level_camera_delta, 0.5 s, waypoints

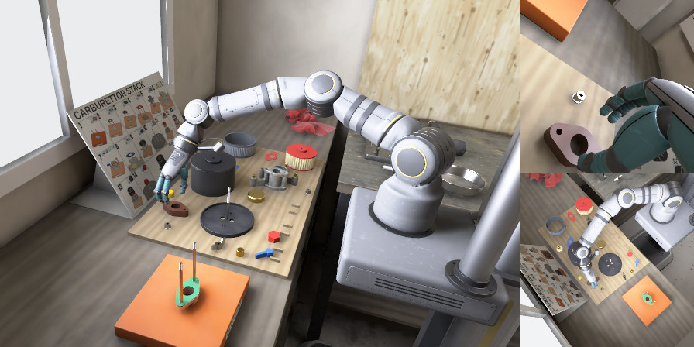R -172 544 811, 0 100 0, -58 0 -81, 48, tips 13 10 105, 20 70 105, 5 71 105. Base. Camera 1430, 4 49 87, 100 -9 0

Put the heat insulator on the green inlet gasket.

R501514501500500500504t500497499i500502500m500501500 B500500500
